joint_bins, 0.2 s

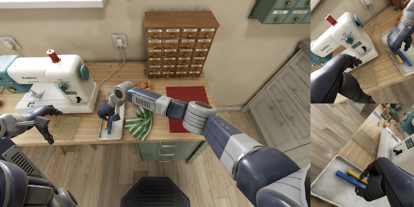R joints -19 58 -66 45 74 -52 -40, 446 237 272, 0 0 -100, -1 100 0, 10, tips 15 29 125, 16 64 126, 6 43 74, -10 41 66, -21 39 59. L joints 85 19 -38 131 34 -109 -14, 330 380 430, 0 0 -100, -98 -17 0, 96, tips 15 12 123, 21 -106 124, 4 -106 125, -13 -107 122, -28 -104 102. Torso joints 586. Base. Head 0 55. Camera 105 2 903, 57 0 -82, 0 -100 0

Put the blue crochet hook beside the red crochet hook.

129 126 128 129 127 129 127 27 128 128 128 128 128 128 128 128 128 128 128 128 128 128 128 128 128 128 128 128 128 128 255 128 128 128 128 128 128 128 128 128 128 128 128 128 128 128 128 128 128 128 128 128
